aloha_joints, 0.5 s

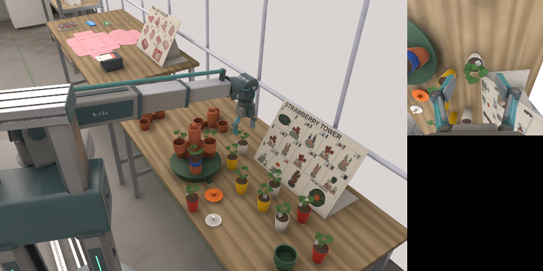R joints 69 81 163 169 0 -81 -89, 334 -729 835, 0 0 -100, 34 -94 0, 78. Torso joints 694. Base. Camera -874 -339 1729, 79 -14 -59, -18 -98 -2
[1.201, 1.417, 0.163, 0.169, 0.005, -1.419, -1.546, 0.81, 0.694, 0.000, 0.000, 0.000]

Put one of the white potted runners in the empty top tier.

[1.197, 1.335, 0.170, 0.175, -0.004, -1.335, -1.541, 0.47, 0.694, 0.000, 0.000, 0.000]
